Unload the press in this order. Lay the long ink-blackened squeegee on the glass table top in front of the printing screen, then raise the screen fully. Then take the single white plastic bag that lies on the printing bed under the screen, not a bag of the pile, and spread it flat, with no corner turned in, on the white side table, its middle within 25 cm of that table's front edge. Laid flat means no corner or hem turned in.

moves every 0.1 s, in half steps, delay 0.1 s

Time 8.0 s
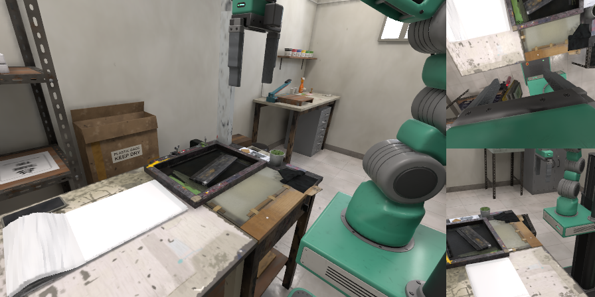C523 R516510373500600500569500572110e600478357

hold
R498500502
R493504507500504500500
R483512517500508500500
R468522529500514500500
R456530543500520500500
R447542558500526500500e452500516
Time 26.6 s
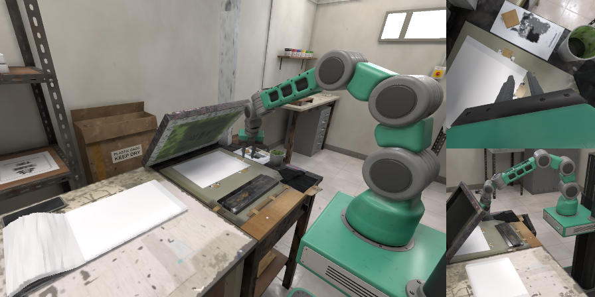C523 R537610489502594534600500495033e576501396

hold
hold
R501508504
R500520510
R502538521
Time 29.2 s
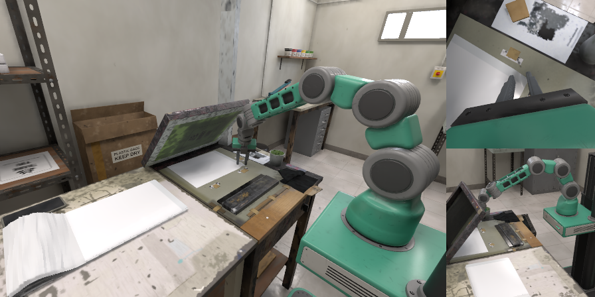C523 R530623495502594534600500494030e570511403

hold
R500502500500500500497
hold
R500502500500500500497
hold
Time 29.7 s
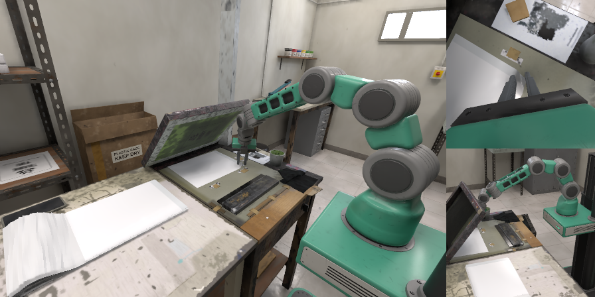C523 R530623495502594534600500494024e570511403

R500502500500500500497
hold
R500502500500500500497
hold
R500502500500500500497
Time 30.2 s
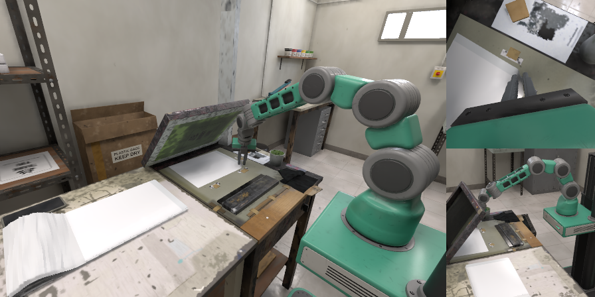C523 R530623495502594534600500494015e570511403

hold
R500502500500500500497
hold
R502502500500498500497
Re503514496
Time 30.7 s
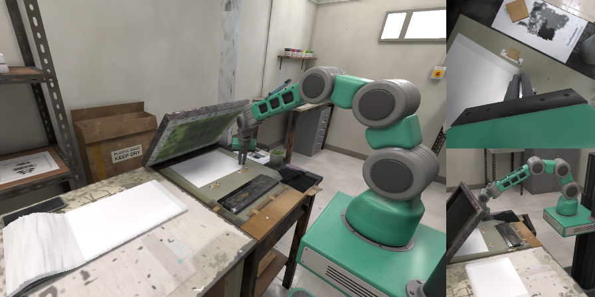C523 R530623495502594534600500494009e570511403

R500502500500500500497
hold
hold
R500502500500500500507
hold
hold
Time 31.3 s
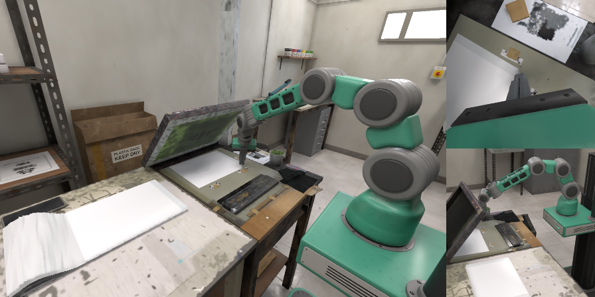C523 R530623495502594535600500494002e570512403

hold
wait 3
R498492500500500502500
R496482497499500504500
R489460492500500510500
R482442485501500514500
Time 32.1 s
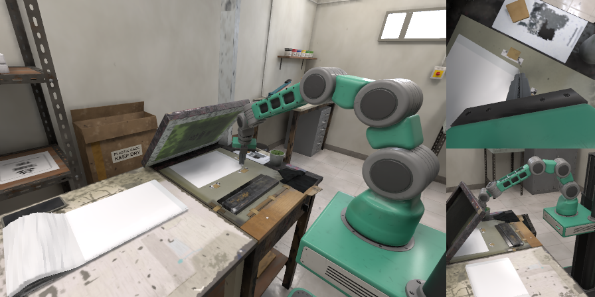C523 R530621494500594534600502494002e572510402

R471424470500500522500
R459416456501500529500
R453406445500500533500
R455404435500498533500
R464402429499498528500
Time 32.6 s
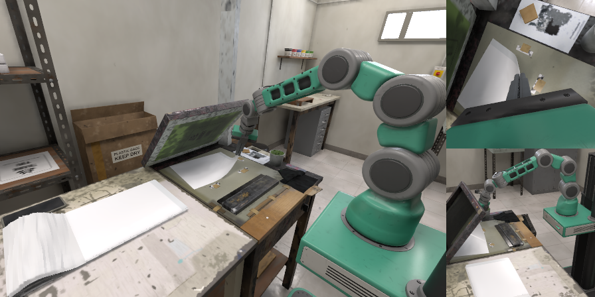C523 R522604486483592536598520494002e579499392

R473404422500500524500
R480406417498500520500
R483408416499500516500
R483406416499500514500
R481408415499500514500
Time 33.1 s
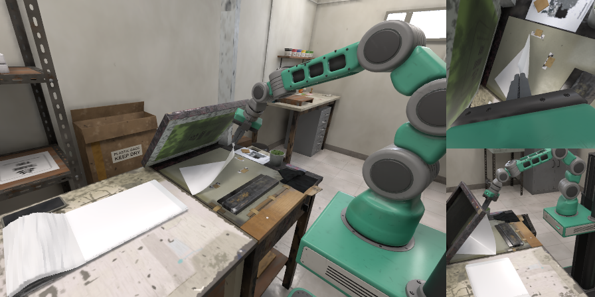C523 R516579466465586537591540495002e593485370

R480410417498500510500
R478408417497500508500
R476408416497500506500
R474408416497500506500
R474410416497500506500
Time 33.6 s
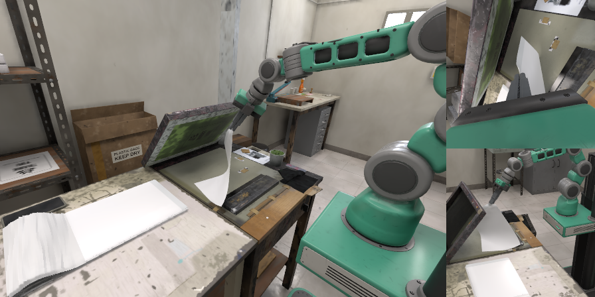C523 R511559448458583537588547494002e602482357

R472410418497500506500
R466414417497500506500
R461418412497500506500
R451430410497500506500
R443436410497500508500
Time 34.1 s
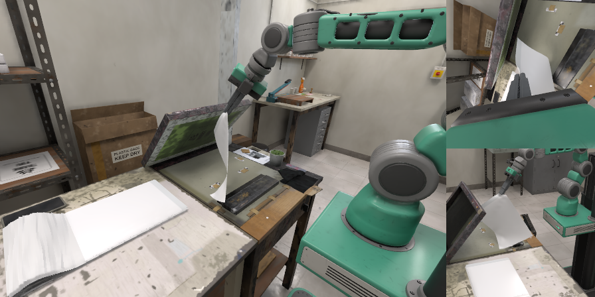C523 R504538428455582536586551493002e611480351

R433450411499500508500
R425460409501500508500
R417474410501500508500
R410482415501500508500
R407492418501498508500
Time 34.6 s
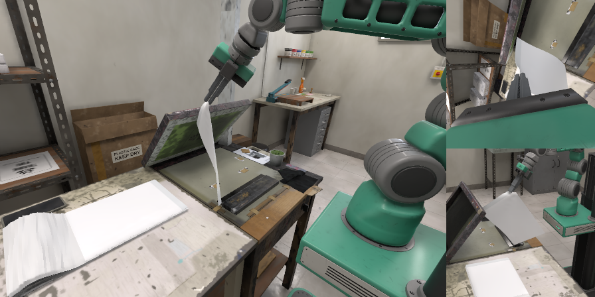C523 R486526404450579535582556492002e607479356

R405500418501498508500
R405502420501500508500
R403502419500500510500
R403504419500500510500
R402504421501500508500
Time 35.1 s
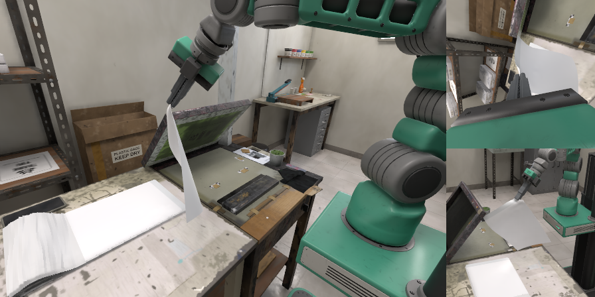C523 R465526386446576535579560492002e592479355

R404502422501500508500
R403504419501498508500
R403504419502498511500
R404502422502500511500
R406502424501500508500
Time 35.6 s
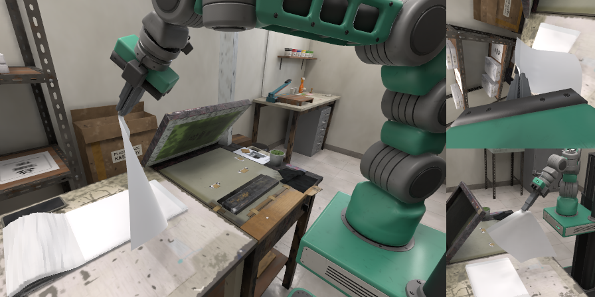C523 R442527367441572536575565492002e570485349

R410502425501500508500
R420502435501500508500
R436502448
R456500464501498504500
R472502477
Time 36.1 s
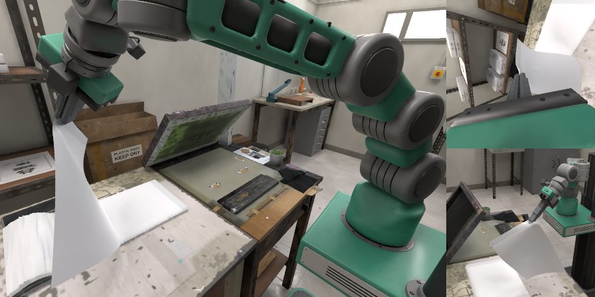C523 R420527349437569536571570492002e545503335

R486500489502500502500
hold
hold
hold
hold
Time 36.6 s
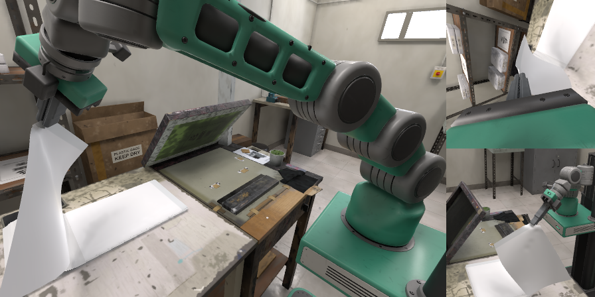C523 R418527347436568537571571493002e542507333

hold
hold
hold
hold
hold
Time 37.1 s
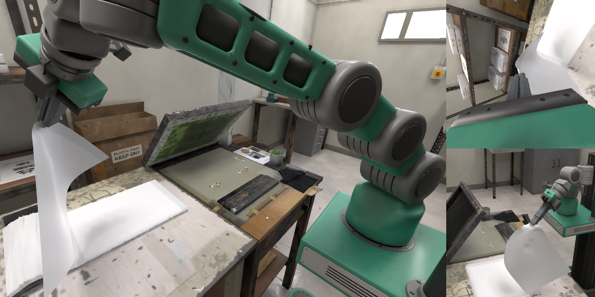C523 R418527347436568537571570493002e542507334

hold
hold
hold
hold
hold
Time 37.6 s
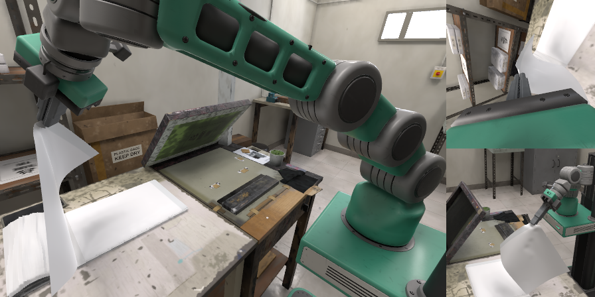C523 R418527347436568537571570493002e542507334

hold
hold
hold
hold
hold
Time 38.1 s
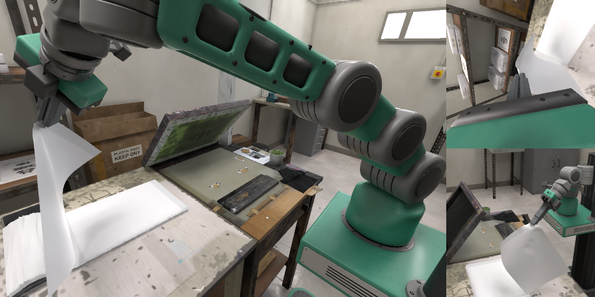C523 R418527347436568537571570493002e542507334

hold
hold
R511504498
R523512496498500498500
R548524494497500491500
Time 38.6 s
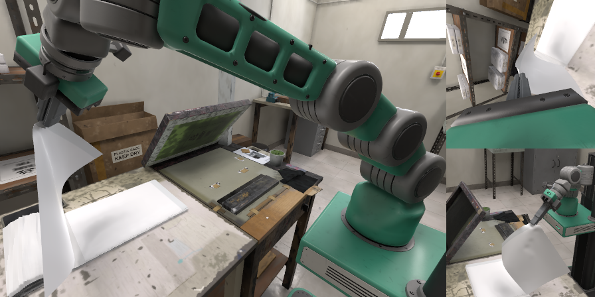C523 R419528347436568537571570493002e545504335

R570538494498498487500
R591552492499498484500
R607558491497500481500
R611564492498500479500
R607570495498500477500
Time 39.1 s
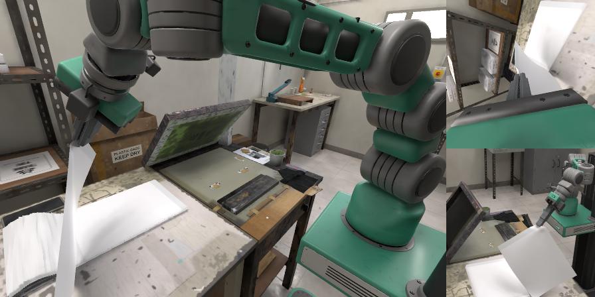C523 R438539345444575535578562493002e564491340

R606576501498500475500
R603580504498500475500
R601582506498500475500
R598582508498500477500
R596584507496500477500
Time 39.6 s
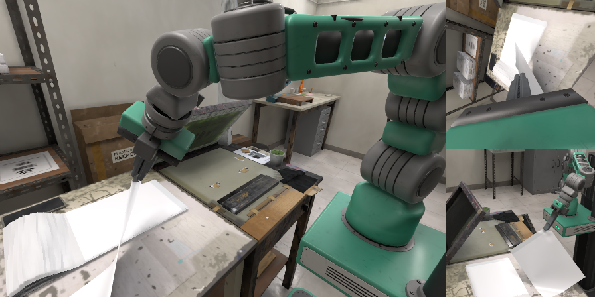C523 R463558345458584535588547493002e577486344

R594588509496500475500
R589594512498500475500
R583596515500500476500
R576598516500500476500
R574600517501500474500
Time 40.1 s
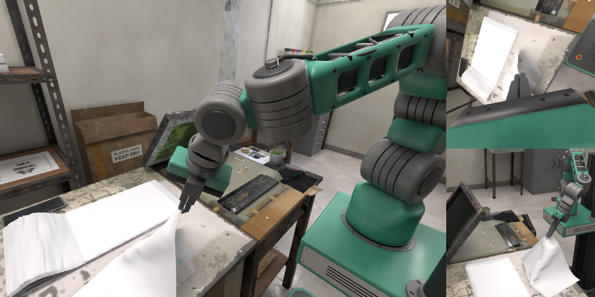C523 R485580348475591534595529493002e583487347

R572604517501500474500
R570604519500500476500
R560592519500500480500
R549584519499498482500
R537576519499498484500
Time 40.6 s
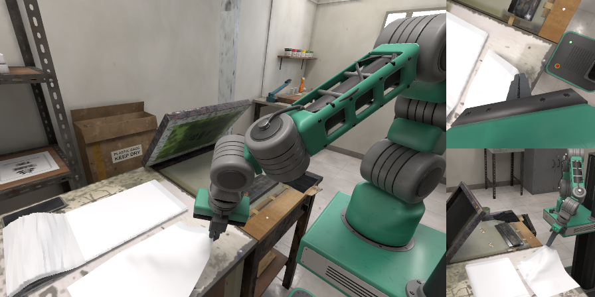C523 R501604353493594534599510493002e578491347

R531572518501500486500
R525560519500500490500
R518548515499500494500
R510536514
R506526511500500498500
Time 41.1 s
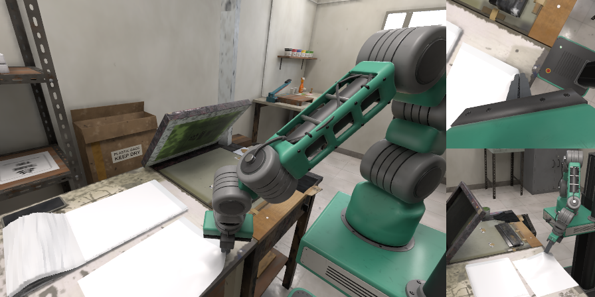C523 R507618357502594534600501493002e574494346

R503516507
R502506502500500500500
R500500500
hold
hold
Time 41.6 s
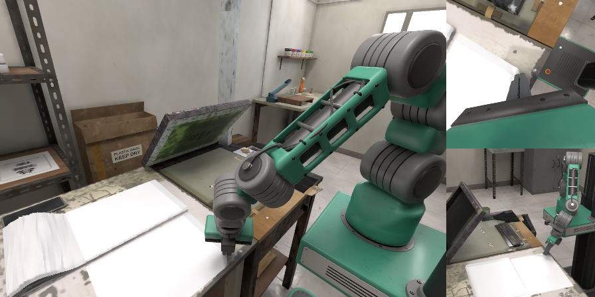C523 R508622358502594534600500493002e572496346

R500504500500500500490
R500508500500500500532
R502508500
R504502501
R508502499
R510502500
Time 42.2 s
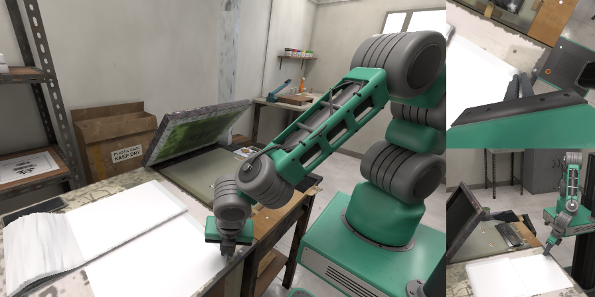C523 R508623358502594534600500493014e572496346

R513502498
R512502500
hold
R504502501
hold
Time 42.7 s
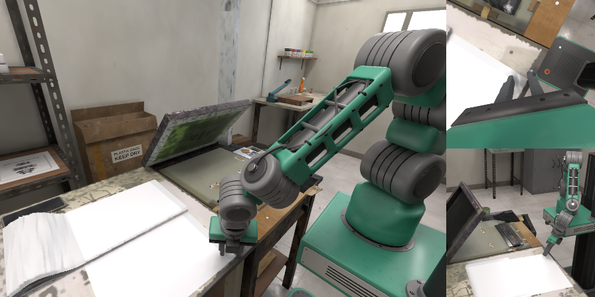C523 R510623358502594534600500493034e574495346

hold
R502492500
R502480500500500500540
R496456497500500500540
R493436495500500500540
R484416485499500504540
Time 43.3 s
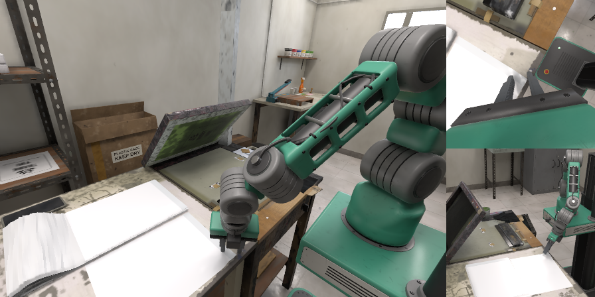C523 R510617357502594534600500493034e576494347

R476402477501500508540
R469394470502500511539
R467394468503500509500
R467394468501500508500
R467396470501502508500
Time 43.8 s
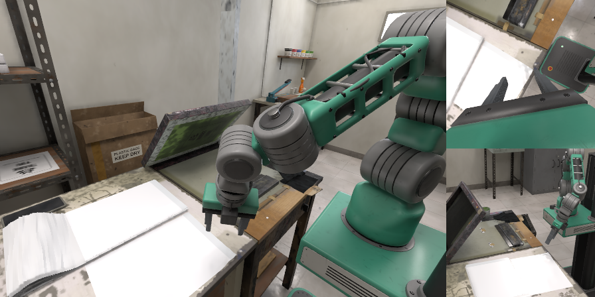C523 R503591351494594534599508494078e584486348

R470408472501500508500
R474422475501500506500
R483444483501500504500
R488464490
R495484495502500502500
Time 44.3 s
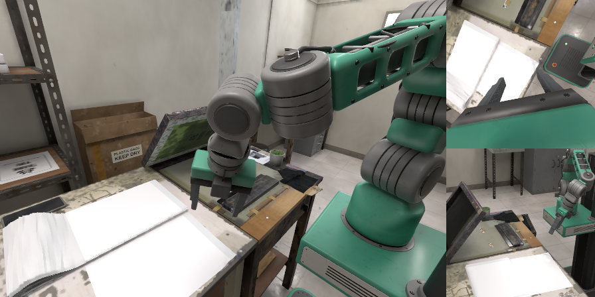C523 R498574346490593535599513494081e585484347

hold
hold
hold
hold
hold
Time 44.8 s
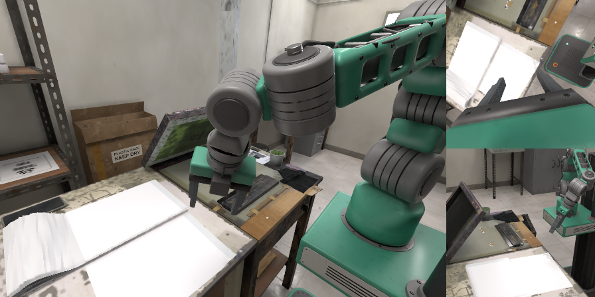C523 R497573345489593535599514494081e585483346

hold
hold
hold
hold
hold
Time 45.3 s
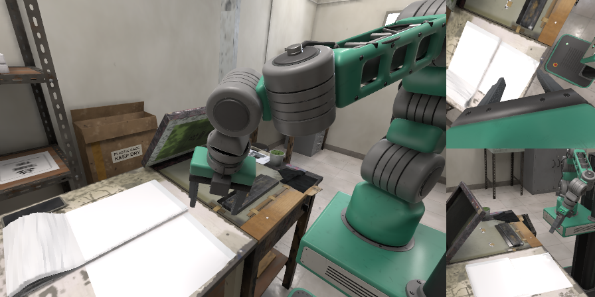C523 R497573345489593535599514494081e585483346

done
